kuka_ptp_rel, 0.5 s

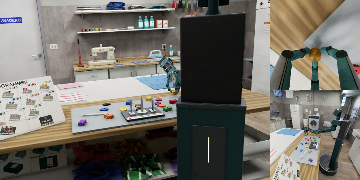R joints -33 62 49 -44 -89 -114, 653 261 47, 16 -3 -99, -76 64 -15, 33, tips 0 -26 151, 22 13 151, -20 11 151. Torso joints 538. Base. Camera -1010 -24 473, 92 32 -23, 32 -95 -5

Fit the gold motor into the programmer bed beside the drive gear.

PTP_REL {A1 -4.40, A2 -2.53, A3 1.44, A4 -9.03, A5 -0.56, A6 -15.22}
GRIP(17.7)
SET_index({index_x 1.0, index_y -1.0, index_z 0.0})
